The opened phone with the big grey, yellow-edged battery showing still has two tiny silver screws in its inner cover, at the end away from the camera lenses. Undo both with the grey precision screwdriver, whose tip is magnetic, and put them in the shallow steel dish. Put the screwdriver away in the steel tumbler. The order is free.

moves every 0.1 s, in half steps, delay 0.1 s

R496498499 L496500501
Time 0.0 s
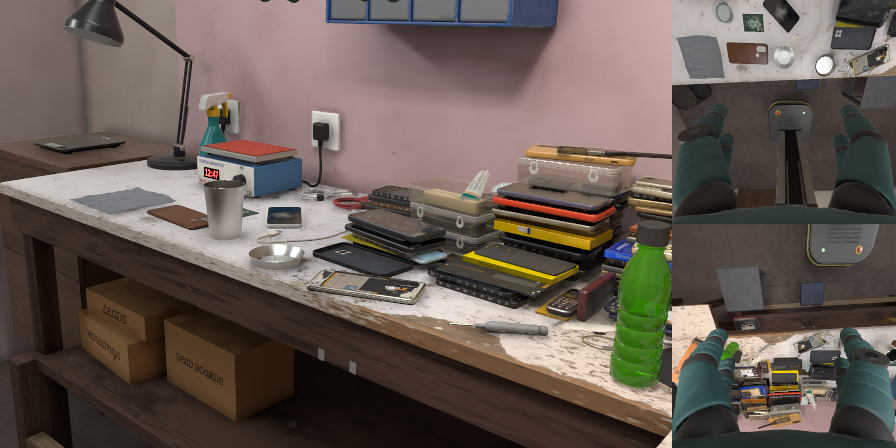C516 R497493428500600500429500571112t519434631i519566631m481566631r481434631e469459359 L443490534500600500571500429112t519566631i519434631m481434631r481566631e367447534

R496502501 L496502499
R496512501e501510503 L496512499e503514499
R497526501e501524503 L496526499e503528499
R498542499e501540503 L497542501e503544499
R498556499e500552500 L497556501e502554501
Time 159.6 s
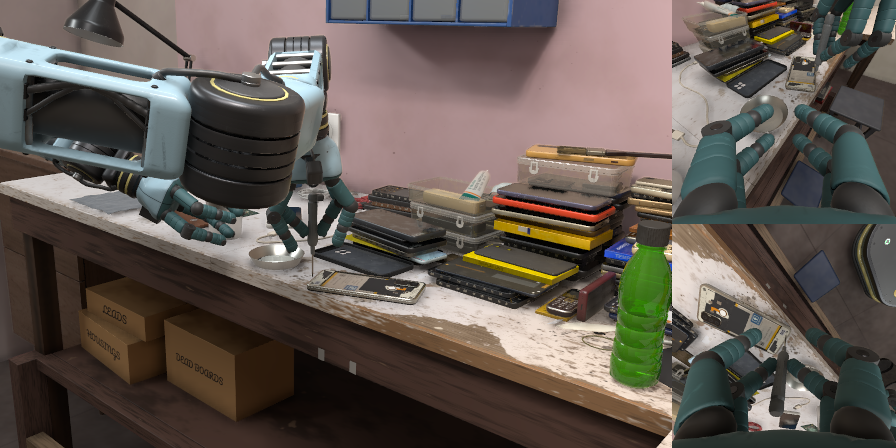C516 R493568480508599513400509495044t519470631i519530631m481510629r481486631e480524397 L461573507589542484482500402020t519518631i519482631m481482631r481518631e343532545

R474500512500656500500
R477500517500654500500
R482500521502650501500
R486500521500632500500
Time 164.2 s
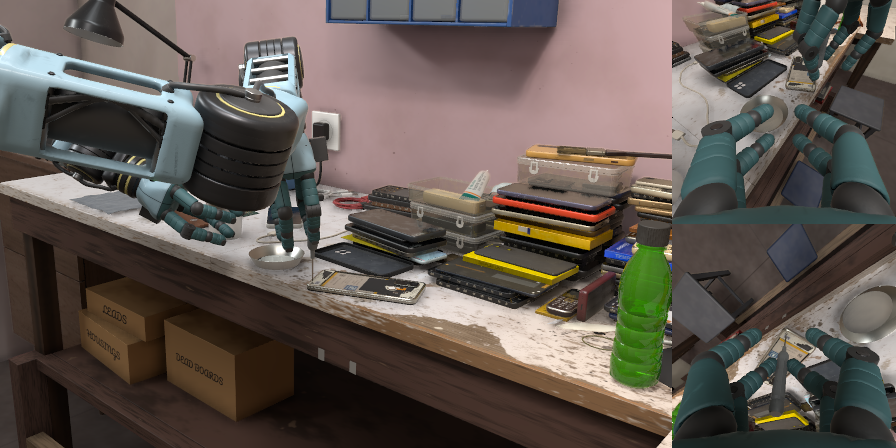C516 R488570485514599494480508598044t519470631i519530631m481510629r481486631e478528412 L461573507589542484483500402020t519518631i519482631m481482631r481518631e343532545

R498502499
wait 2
R499502497502492501500
R499504496502482501500
R501504492500464500500
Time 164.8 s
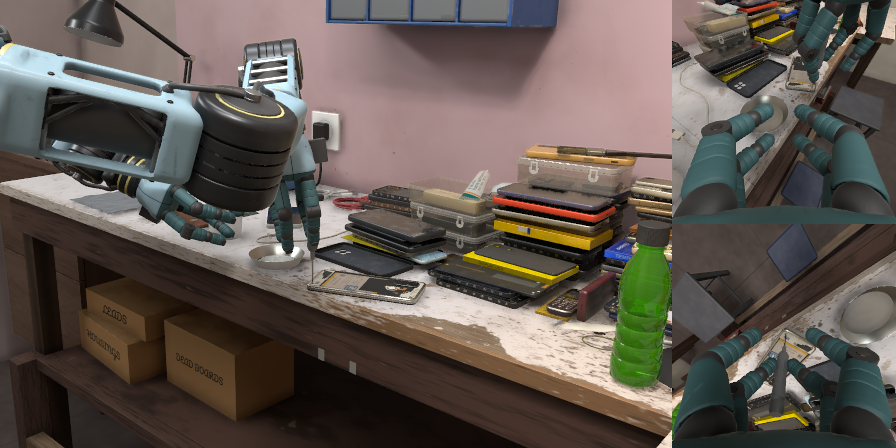C516 R488570485514599495480508598044t519470631i519530631m481510629r481486631e478528412 L461573507589542484483500402020t519518631i519482631m481482631r481518631e343532545

R502504488500448500500
R503502486499430502500
R505502485499418502500
R508502484499410502500
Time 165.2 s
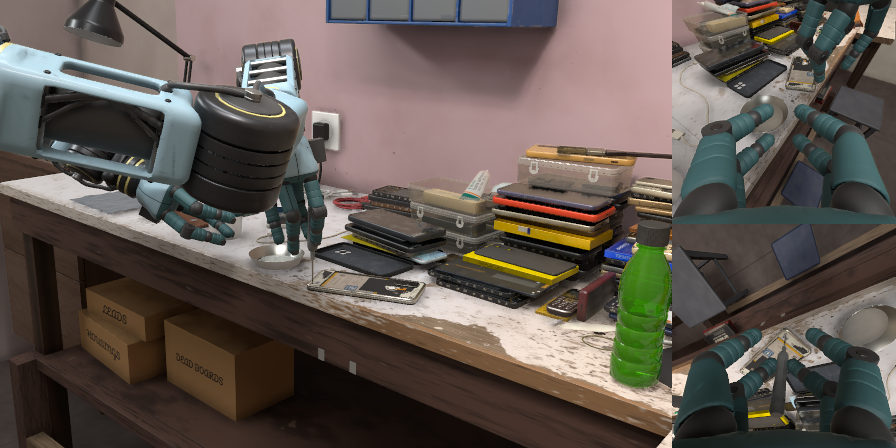C516 R488570484515599499458508590044t519470631i519530631m481510629r481486631e478528409 L461573507589542484482500402020t519518631i519482631m481482631r481518631e343532545

R510504484500408500500
R509504486500406500500
R511504487498406499500
R512500490498406499500
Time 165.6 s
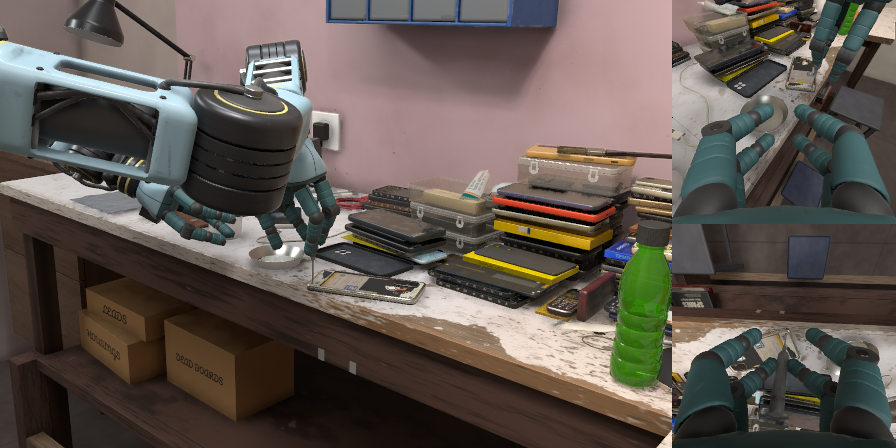C516 R490571482514599506421508560044t519470631i519530631m481510629r481486631e479527403 L461573507589542484482500402020t519518631i519482631m481482631r481518631e343532545

R514500490498406499500
R515500493500406500500
R515502495500406500500
R516502497500406500500
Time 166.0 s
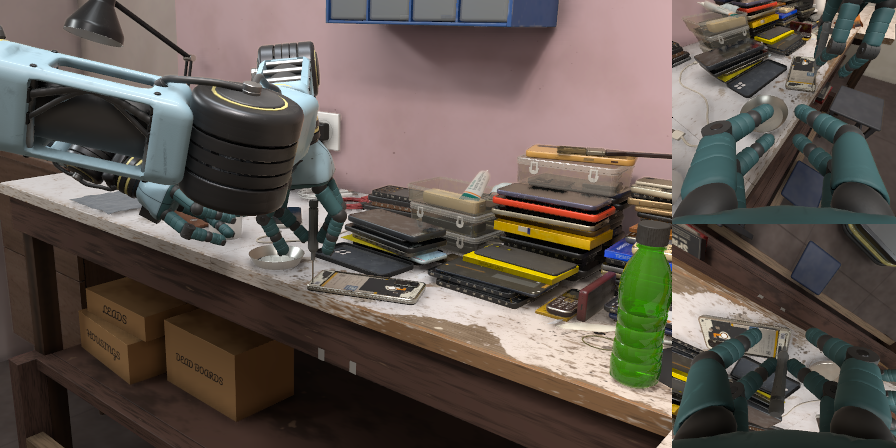C516 R492570481510599511401508514044t519470631i519530631m481510629r481486631e480526399 L461573507589542484483500402020t519518631i519482631m481482631r481518631e343532545

R515500499500406500500
R516500502500406500500
R516500504498406499500
R514500507498406499500
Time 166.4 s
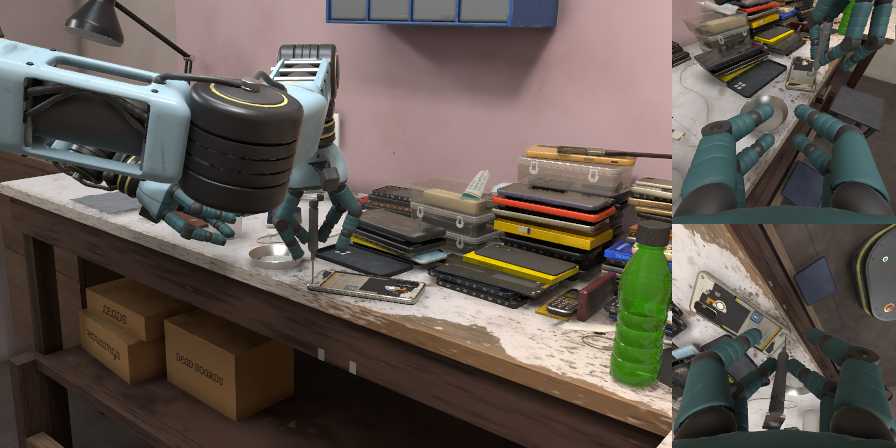C516 R494570481503599514407508465044t519470631i519530631m481510629r481486631e480525398 L461573507589542484483500402020t519518631i519482631m481482631r481518631e343532545

R512502509498406499500
R511502510500406500500
R509500510501406498500
R509500512501406498500
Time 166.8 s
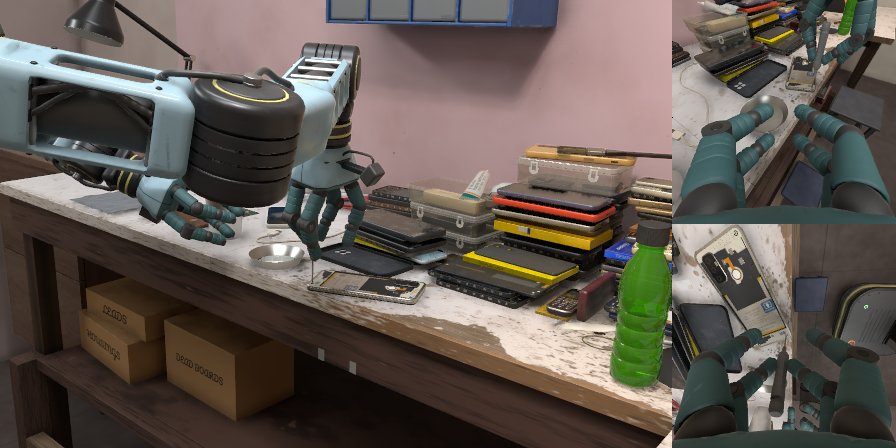C516 R496571482495599513435507424044t519470631i519530631m481510629r481486631e480524401 L461573507589542484483500402020t519518631i519482631m481482631r481518631e343532545

R506500513501406498500
R505500515500406500500
R503500516500406500500
R500500517500406500500
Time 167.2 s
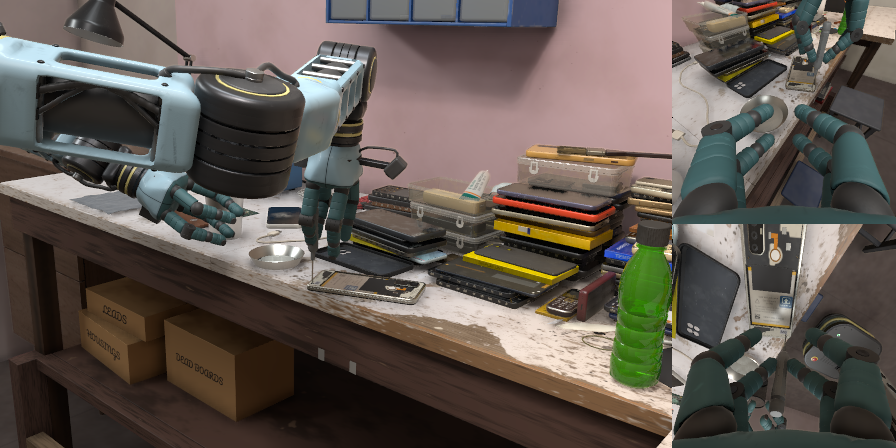C516 R498570484490599510481508402044t519470631i519530631m481510629r481486631e480523406 L461573507589542484483500402020t519518631i519482631m481482631r481518631e343532545

R498502516501406498500
R496500516501408498500
R495500515501410498500
R493500514500412500500
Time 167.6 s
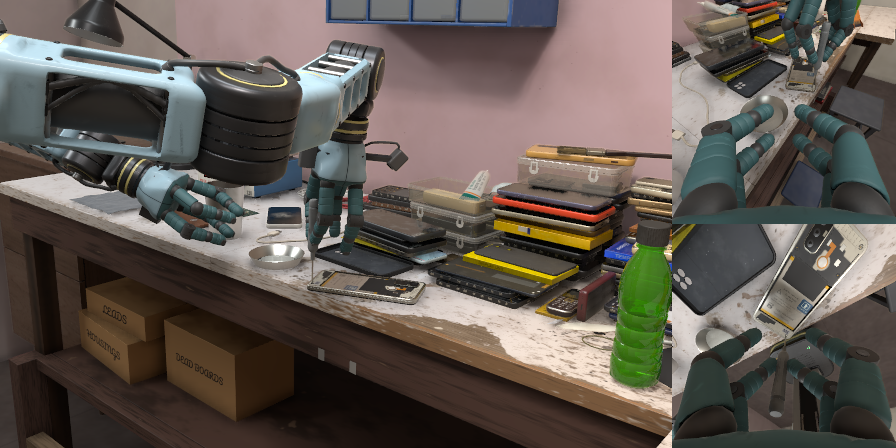C516 R498571486486599504530508405044t519470631i519530631m481510629r481486631e479522413 L461573507589542484483500402020t519518631i519482631m481482631r481518631e343532545

R491500514500414500500
R489500513501416498500
R488500510501416498500
R488500509501418498500
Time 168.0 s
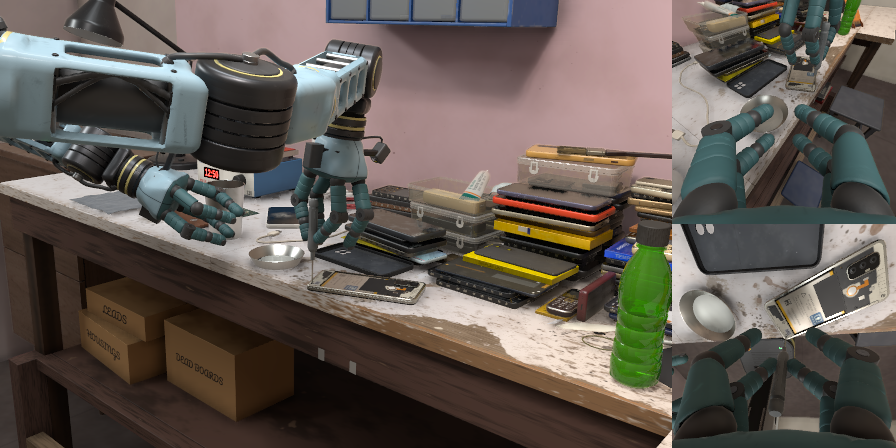C516 R497571488485599498566508425044t519470631i519530631m481510629r481486631e477521419 L461573507589542484483500402020t519518631i519482631m481482631r481518631e343532545

R487500508500418500500
R485500507500418500500
R485500505500418500500
R484500503500418500500
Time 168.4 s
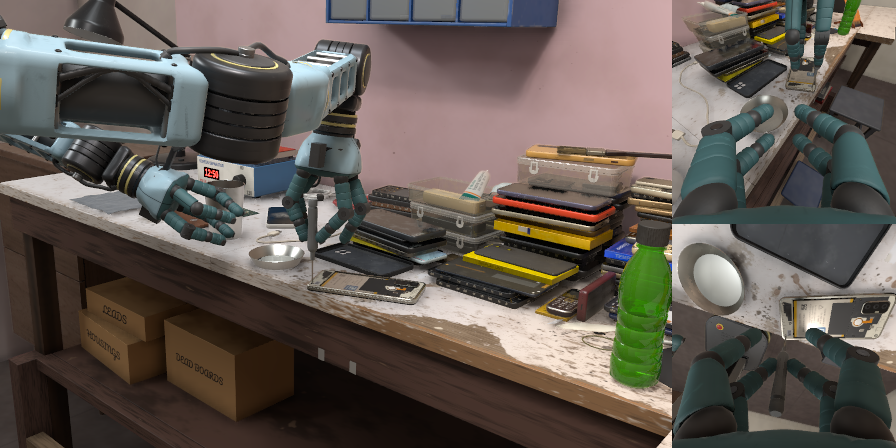C516 R495570490489599491594508466044t519470631i519530631m481510629r481486631e476520422 L461573507589542484483500402020t519518631i519482631m481482631r481518631e343532545

R485500501500420500500
R483500500500418500500
R484500498500418500500
R484500496500416500500
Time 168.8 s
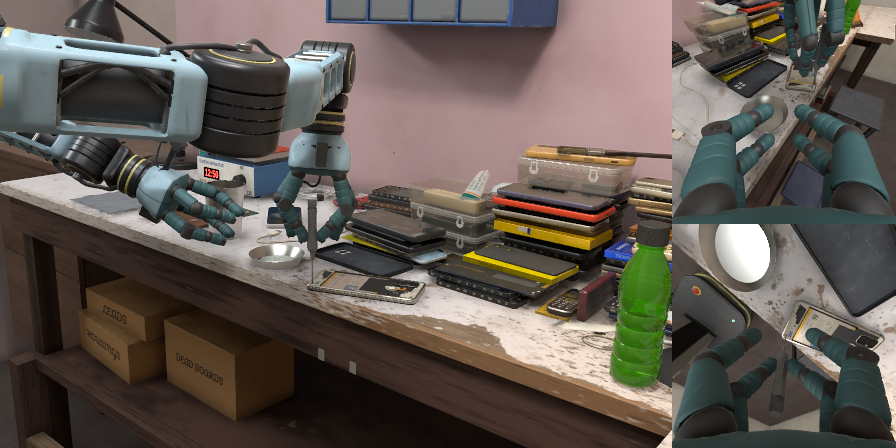C516 R493570490494599487599508509044t519470631i519530631m481510629r481486631e476519424 L461573507589542484483500402020t519518631i519482631m481482631r481518631e343532545

R485500495500416500500
R484500492500414500500
R484500490500412500500
R485500488500410500500
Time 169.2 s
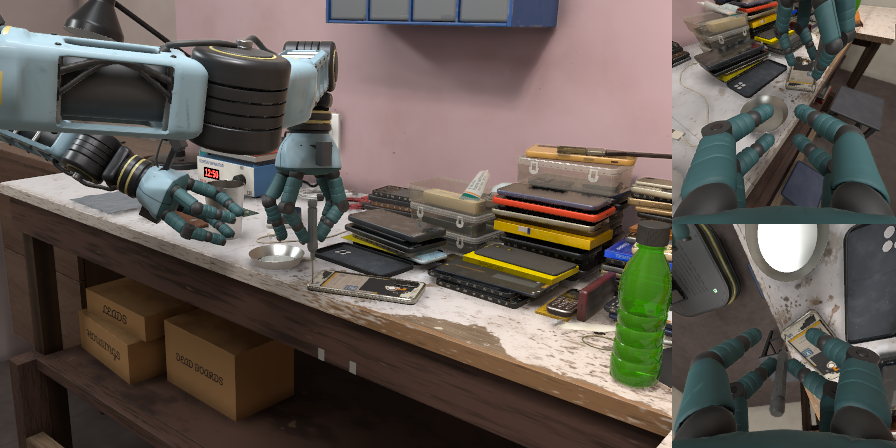C516 R491570490500599485585507552044t519470631i519530631m481510629r481486631e476518423 L461573507589542484482500402020t519518631i519482631m481482631r481518631e343532545

R487500489500410500500
R488500487500412500500
R490500488500418500500
R493500491499440502500
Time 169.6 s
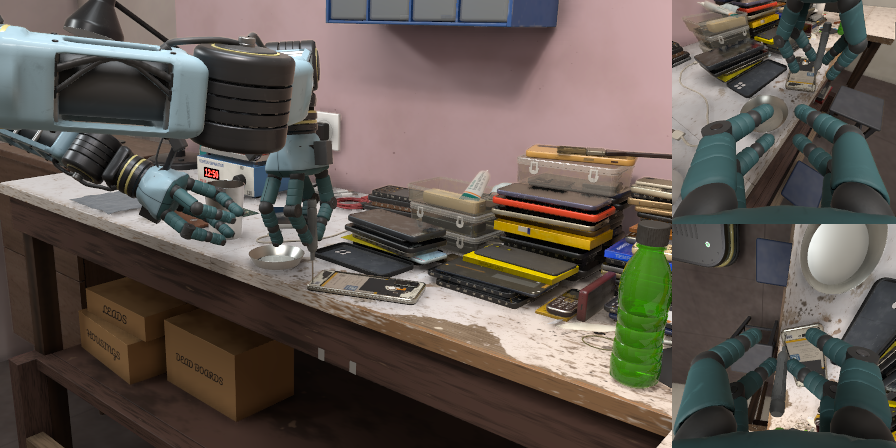C516 R489571488508599487551507586044t519470631i519530631m481510629r481486631e478518419 L461573507589542484482500402020t519518631i519482631m481482631r481518631e343532545

hold
hold
hold
hold
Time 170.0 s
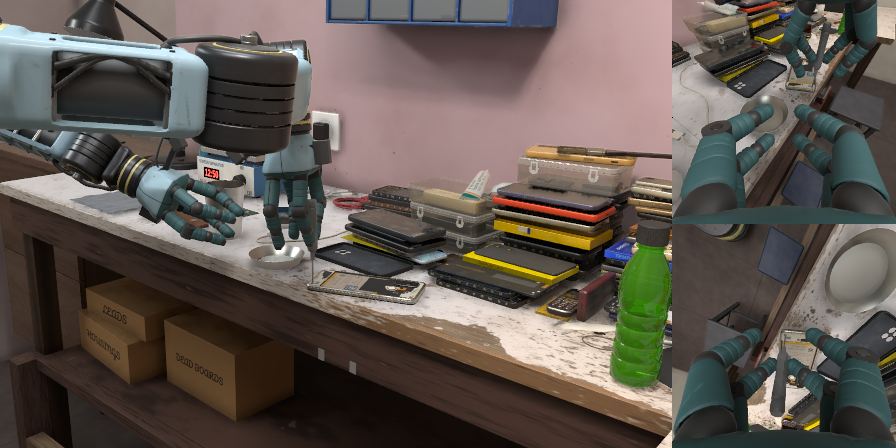C516 R488570487510599489527508596044t519470631i519530631m481510629r481486631e479517417 L461573507589542484483500402020t519518631i519482631m481482631r481518631e343532545

hold
R499498497
R499494497
R499492497
R500488500
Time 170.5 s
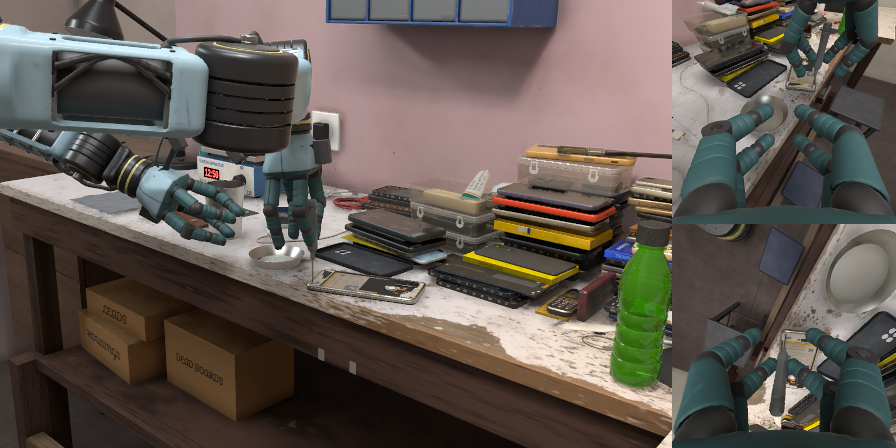C516 R488570487510599489527508596044t519470631i519530631m481510629r481486631e479517417 L461573507589542484483500402020t519518631i519482631m481482631r481518631e343532545

R499488502
R502488507
R502492511
R505494517
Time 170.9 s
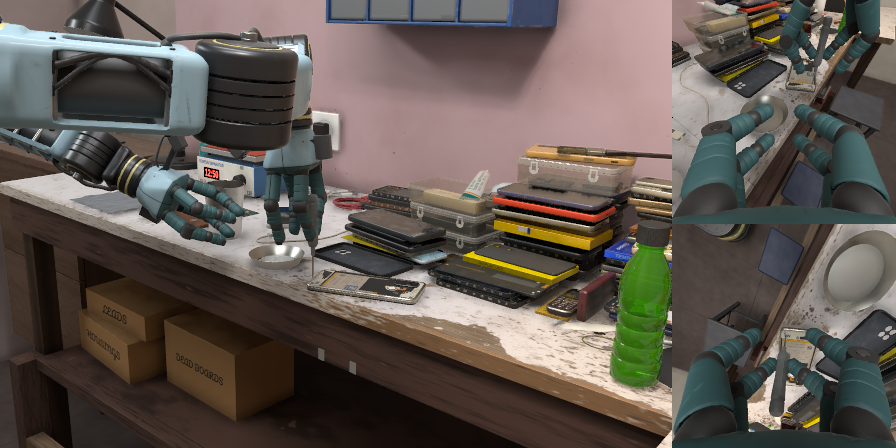C516 R489569488510599489527508596044t519470631i519530631m481510629r481486631e479517417 L461573507589542484483500402020t519518631i519482631m481482631r481518631e343532545

R503498514
hold
R499498504501500498500
hold
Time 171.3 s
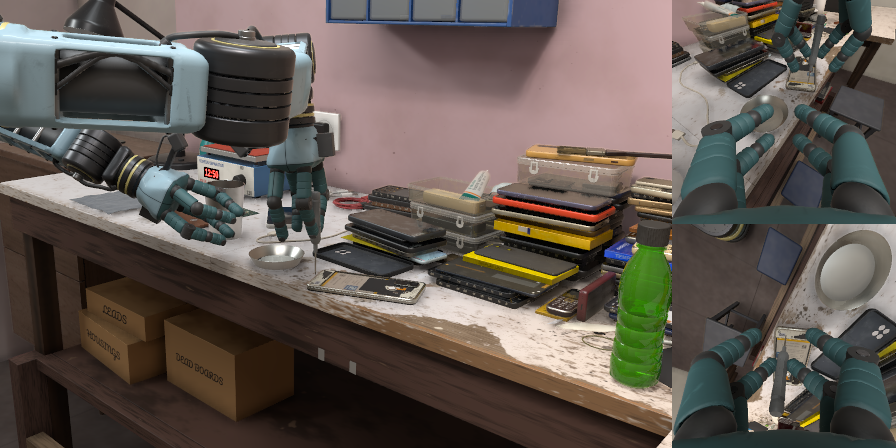C516 R489568490510599489527508596044t519470631i519530631m481510629r481486631e478516419 L461573507589542484483500402020t519518631i519482631m481482631r481518631e343532545

R498498499
hold
R500500500500504500500
R501500503500522500500
R502498505500548500500
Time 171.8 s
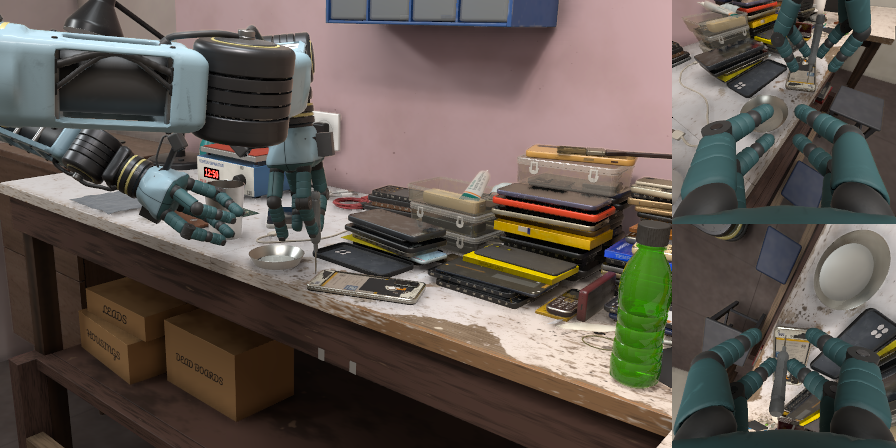C516 R489568490510599489527508596044t519470631i519530631m481510629r481486631e478516420 L461573507589542484483500402020t519518631i519482631m481482631r481518631e343532545

R507498509500586500500
R513498511502618501500
R517500512503640499500
R521500507501650498500
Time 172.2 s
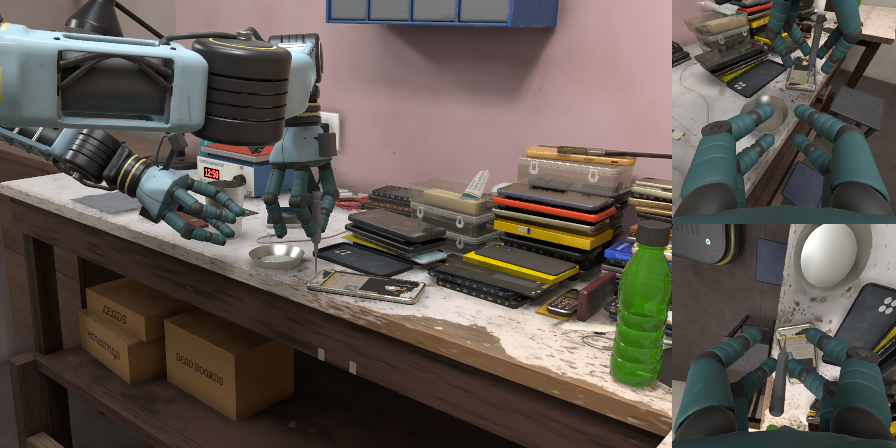C516 R491568491505599486560508580044t519470631i519530631m481510629r481486631e476517423 L461573507589542484483500402020t519518631i519482631m481482631r481518631e343532545

R522500504501652498500
R524498498500654500500
R524500492500654500500
R524498487501654498500
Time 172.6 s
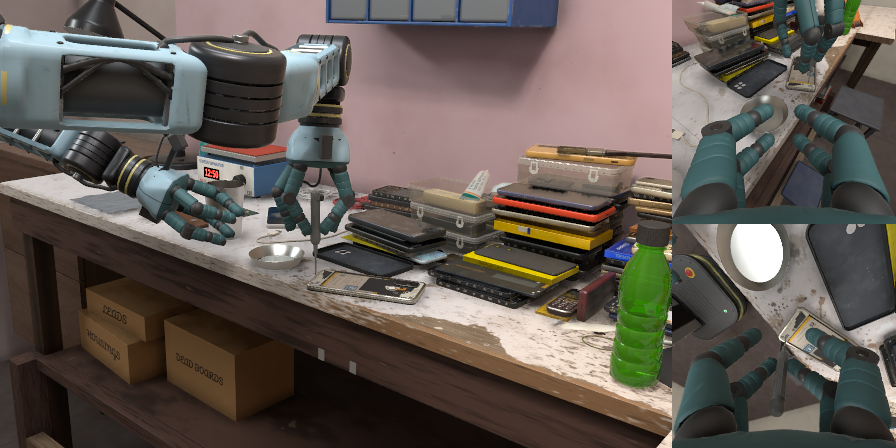C516 R494569493494599487599508512044t519470631i519530631m481510629r481486631e475517426 L461573507589542484483500402020t519518631i519482631m481482631r481518631e343532545

R519500481501654498500
R516500478501654498500
R512500472502654501500
R509498469502654501500
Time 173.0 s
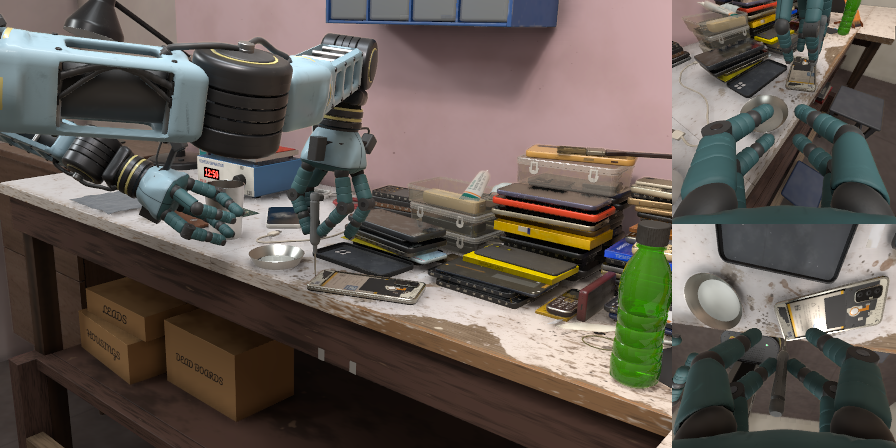C516 R497569491487599494582507443044t519470631i519530631m481510629r481486631e477519421 L461573507589542484483500402020t519518631i519482631m481482631r481518631e343532545

R503498469502654501500
R496498469500654500500
R491498471500654500500
R487500472499654502500
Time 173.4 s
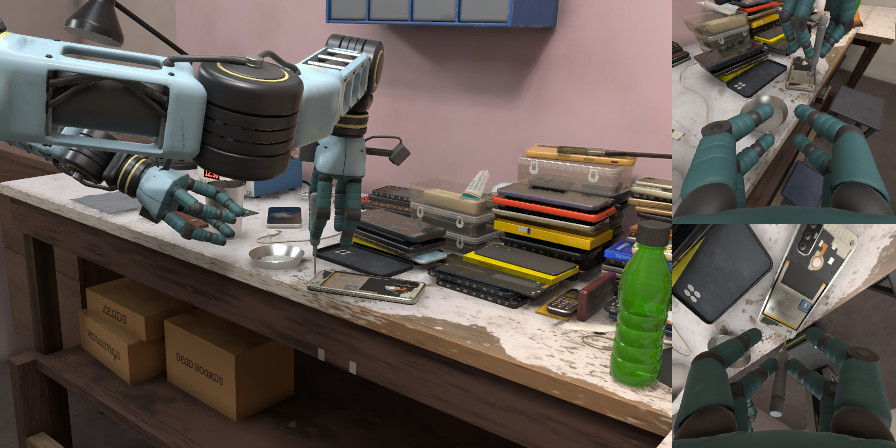C516 R498569487489599508503508400044t519470631i519530631m481510629r481486631e480521410 L461573507589542484482500402020t519518631i519482631m481482631r481518631e343532545

R482500474501654503500
R476500479501654503500
R472500484502654501500
R471498487502656501500
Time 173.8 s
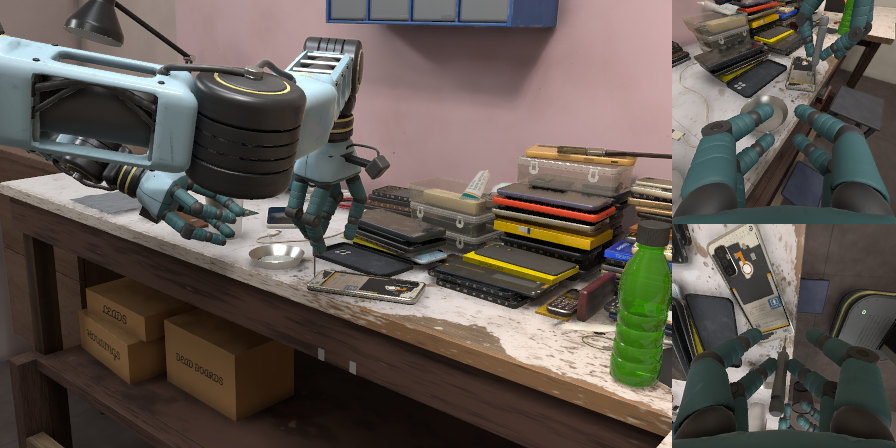C516 R497569483496599514436508423044t519470631i519530631m481510629r481486631e480523401 L461573507589542484482500402020t519518631i519482631m481482631r481518631e343532545

R470498494500656500500
R470498500502656501500
R472498507502654501500
R475500510502654501500
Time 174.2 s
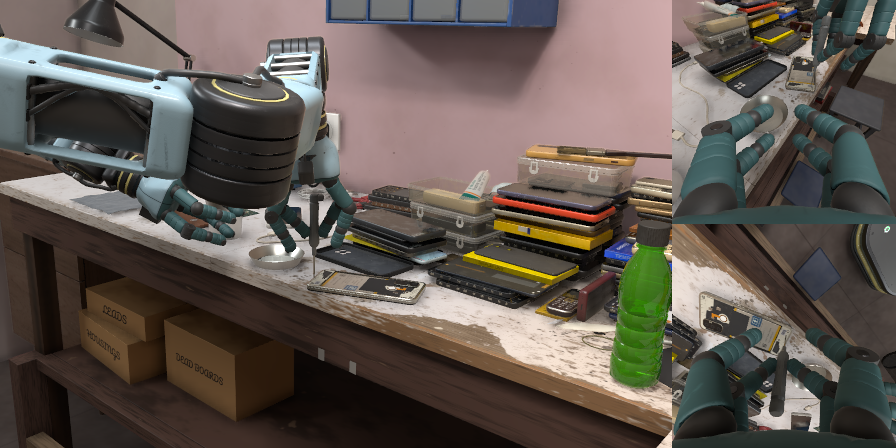C516 R493569481508599513400509496044t519470631i519530631m481510629r481486631e480524399 L461573507589542484482500402020t519518631i519482631m481482631r481518631e343532545

R477500515502654501500
R481500517500652500500
R485500518500632500500
R490500516500606500500
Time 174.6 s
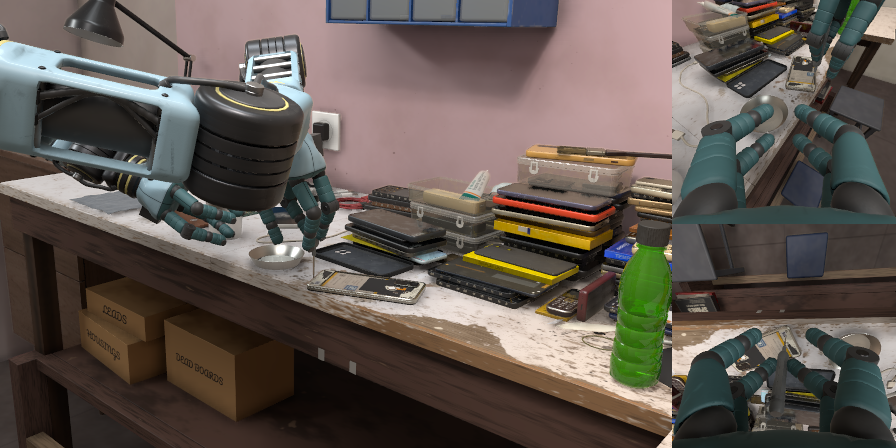C516 R489569483515599502437508577044t519470631i519530631m481510629r481486631e479527406 L461573507589543484483500402020t519518631i519482631m481482631r481518631e343532545

R493500508500568500500
R497500503
hold
hold
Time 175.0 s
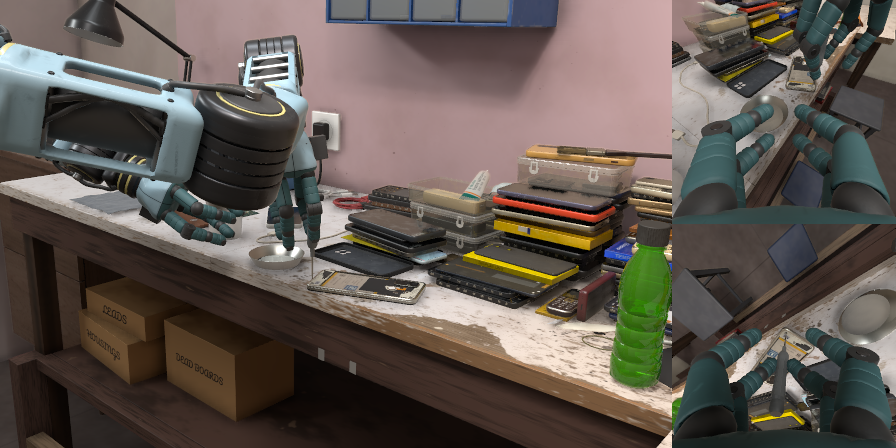C516 R488569485514599495478508597044t519470631i519530631m481510629r481486631e478528412 L461573507589542484483500402020t519518631i519482631m481482631r481518631e343532545

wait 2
R498500499
R498502499503500499500
R498504499
R498506499
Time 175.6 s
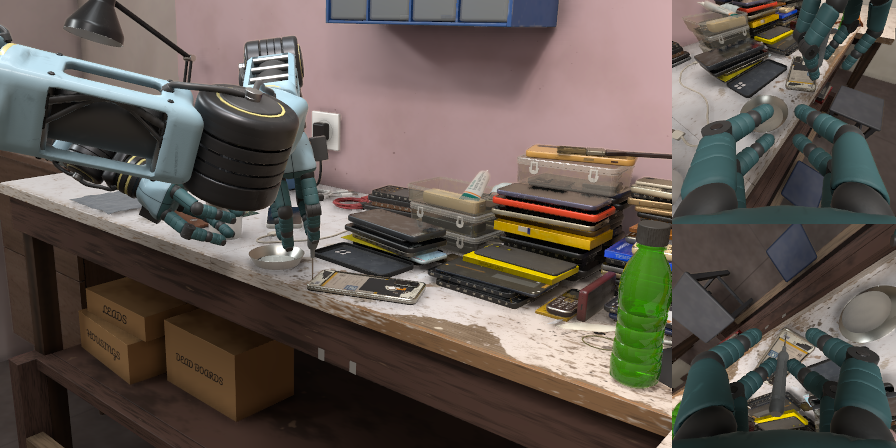C516 R488570485514599495480508598044t519470631i519530631m481510629r481486631e478528412 L461573507589542484483500402020t519518631i519482631m481482631r481518631e343532545

hold
hold
hold
hold
R498496499
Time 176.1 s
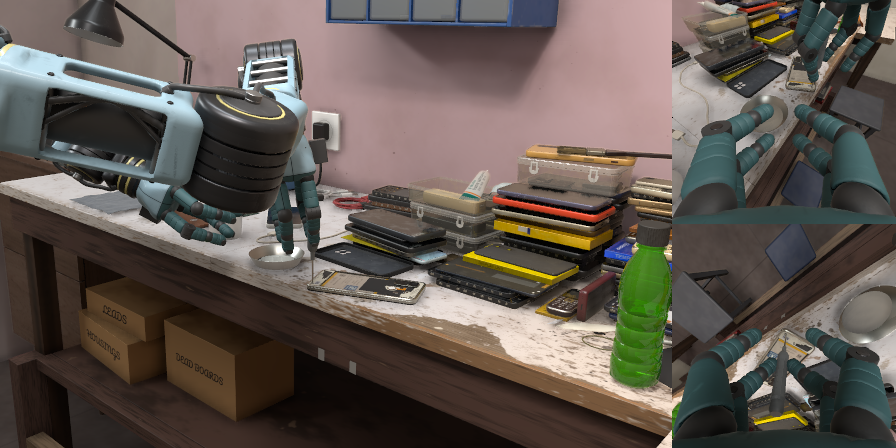C516 R488570485514599496480507598044t519470631i519530631m481510629r481486631e478528412 L461573507589542484483500402020t519518631i519482631m481482631r481518631e343532545

R496492499
R497492497
R497492497
hold
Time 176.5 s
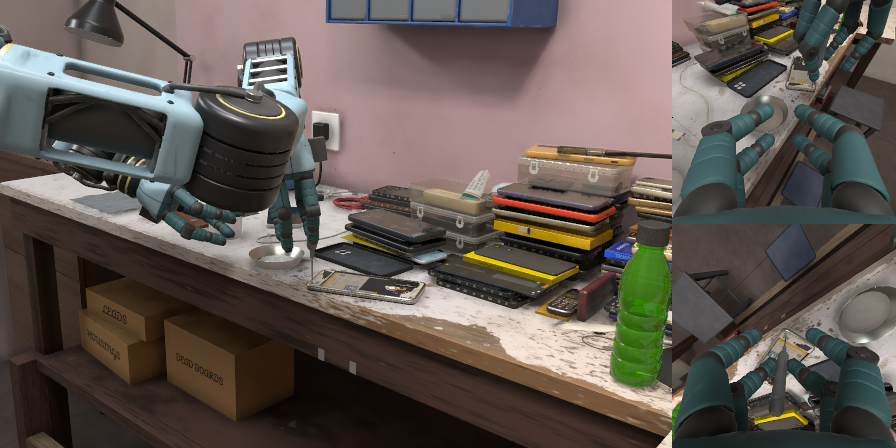C516 R488570485514599496480507598044t519470631i519530631m481510629r481486631e478528412 L461573507589542484483500402020t519518631i519482631m481482631r481518631e343532545

R499500497
R499504497
R499508497
hold
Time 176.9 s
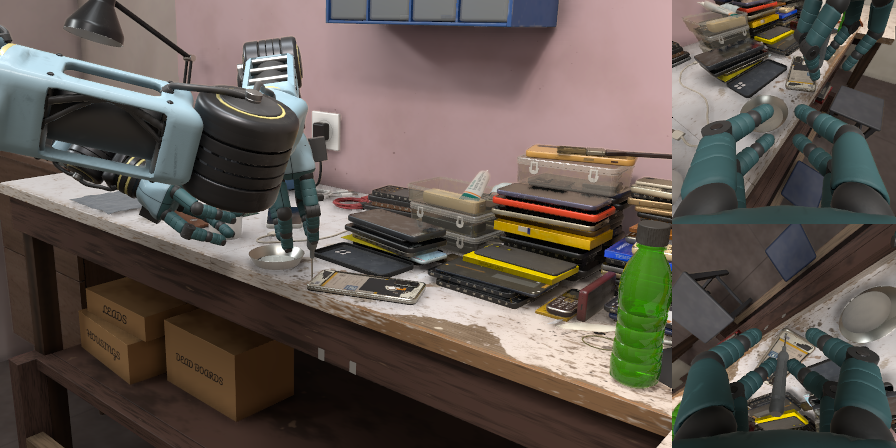C516 R488570485514599496480507598044t519470631i519530631m481510629r481486631e478528412 L461573507589542484483500402020t519518631i519482631m481482631r481518631e343532545

hold
R498500499
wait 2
R498498499
hold
R498496499
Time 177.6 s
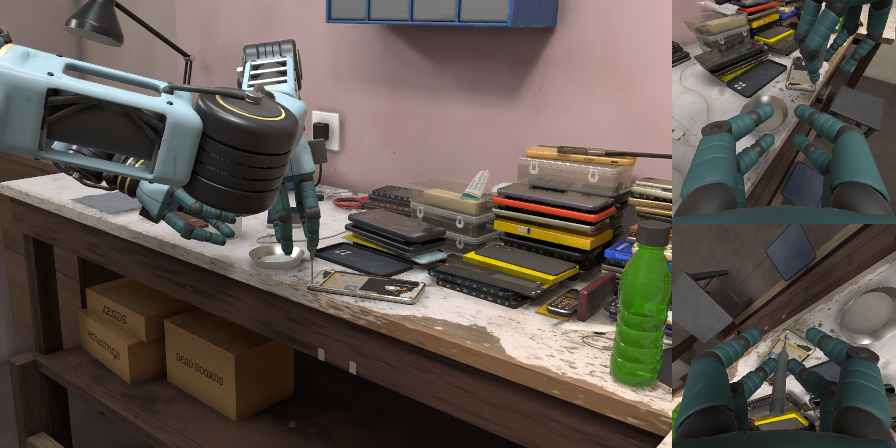C516 R488570485514599496480507598044t519470631i519530631m481510629r481486631e478528411 L461573507589542484483500402020t519518631i519482631m481482631r481518631e343532545

hold
R498494499
hold
R498494499
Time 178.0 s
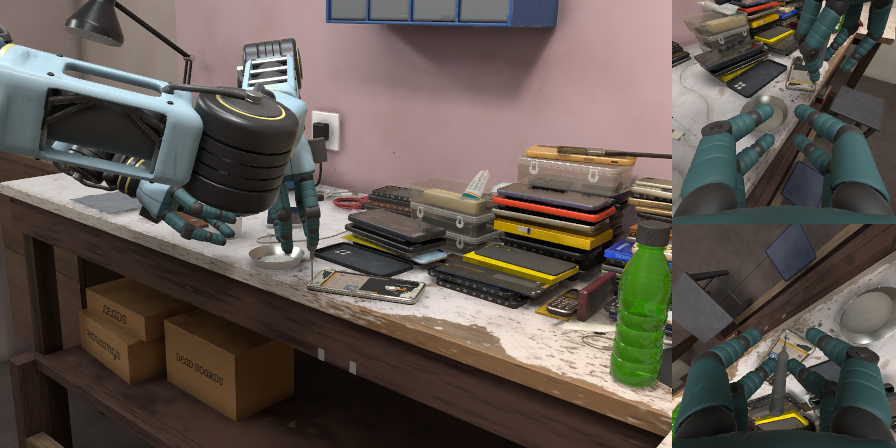C516 R488570485514599496480507598044t519470631i519530631m481510629r481486631e478528412 L461573507589542484483500402020t519518631i519482631m481482631r481518631e343532545

R498494499
R498492499
R498492499
R499492502
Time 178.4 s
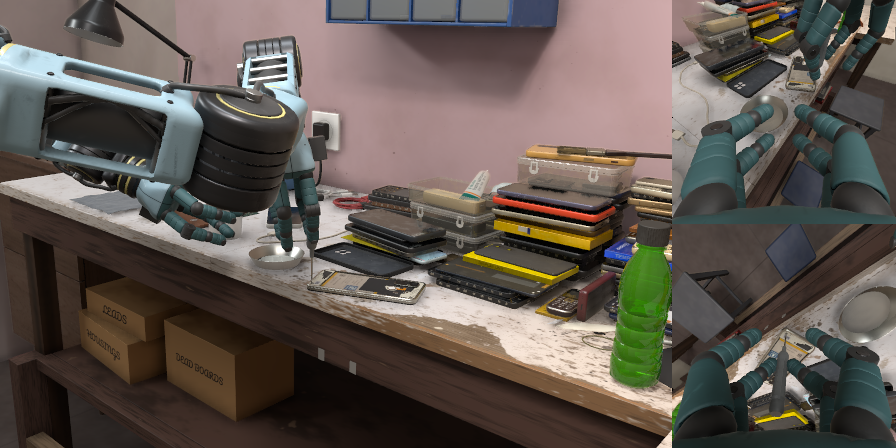C516 R488569485514599496480507598044t519470631i519530631m481510629r481486631e478528412 L461573507589542484483500402020t519518631i519482631m481482631r481518631e343532545

R502492507
R505494517
R505496521
R504498518
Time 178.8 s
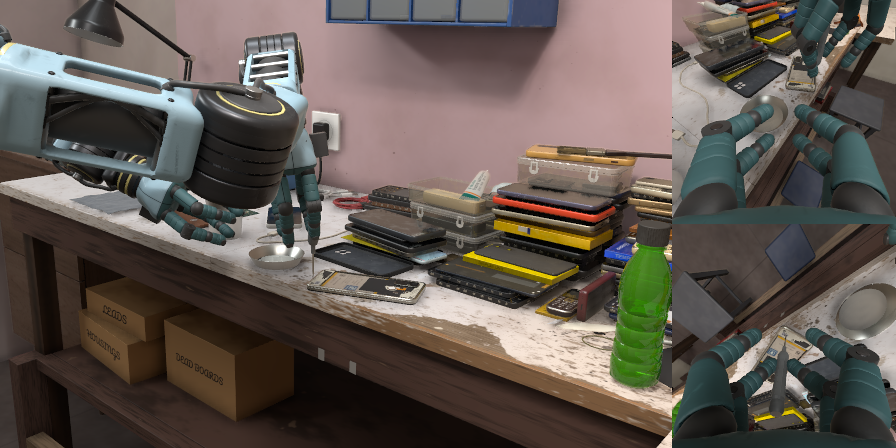C516 R488568486514599496480507598044t519470631i519530631m481510629r481486631e478528413 L461573507589542484483500402020t519518631i519482631m481482631r481518631e343532545

hold
hold
hold
hold
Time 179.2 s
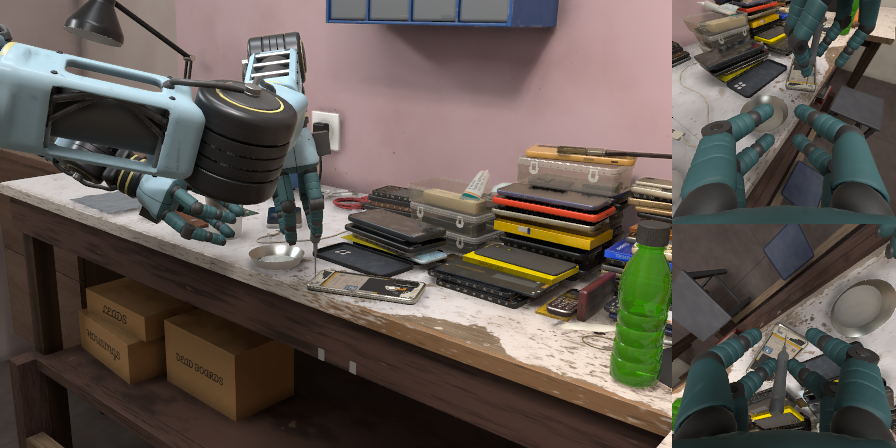C516 R489568488514599495480507598044t519470631i519530631m481510629r481486631e477527415 L461573507589542484483500402020t519518631i519482631m481482631r481518631e343532545

Lt500519500i500484500
Lt500533500i500477502
R498498499 Li500477502
Li500478499
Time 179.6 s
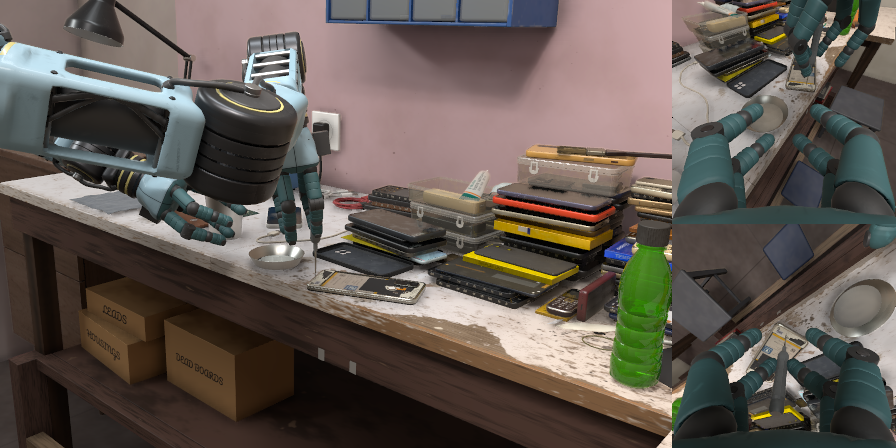C516 R489568488514599496480507598044t519470631i519530631m481510629r481486631e477527415 L461573507589542484483500402058t519541632i519467632m481482631r481518631e343532545

Lt500506499i500485498
hold
hold
hold
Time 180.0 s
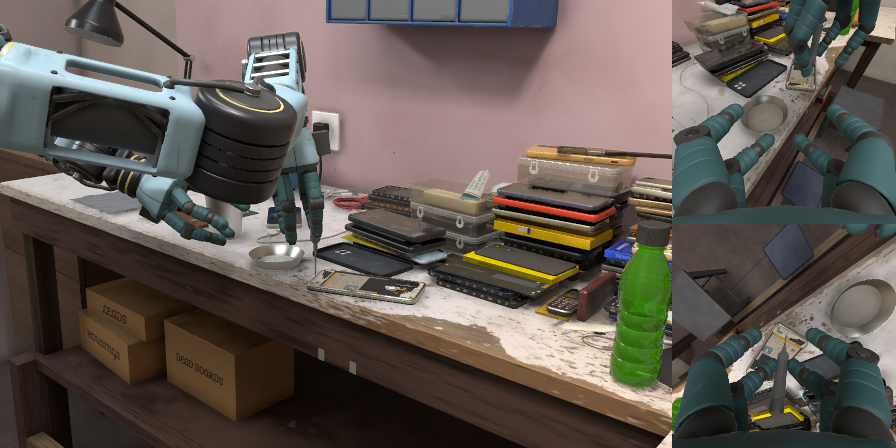C516 R489568488514599496480507598044t519470631i519530631m481510629r481486631e477527415 L461573507589542484483500402084t519551631i519450631m481482631r481518631e343532545

hold
R499492496500484500500 L506498502
R498486493500464500500 L515500505
R501478492500434500500 L531500509e524506492
R502474494500410500500 L540500512e532510488
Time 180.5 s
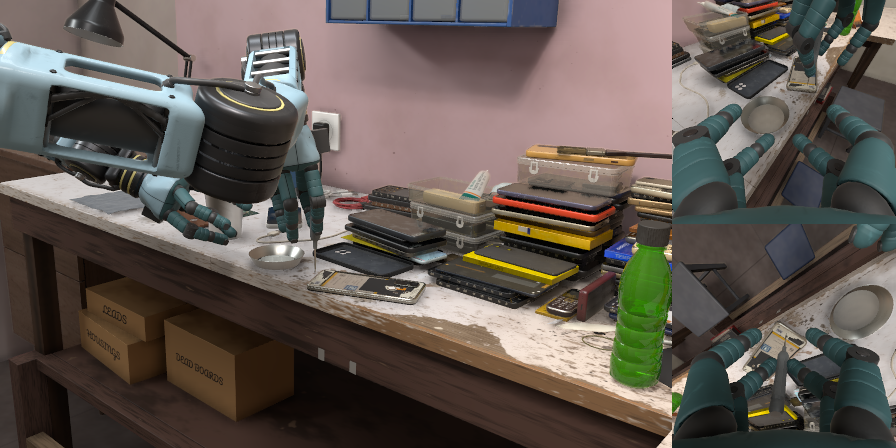C516 R489567488514599497470507595044t519470631i519530631m481510629r481486631e477527414 L462573508589542484483500402086t519551631i519449631m481482631r481518631e344532545

R503476503498394499500 L548500513e537512486
R504480512498388499500 L550502516e540510485
R506486519498384499500 L551504516e542508483
R508490524500384500500 L551508516e545504482
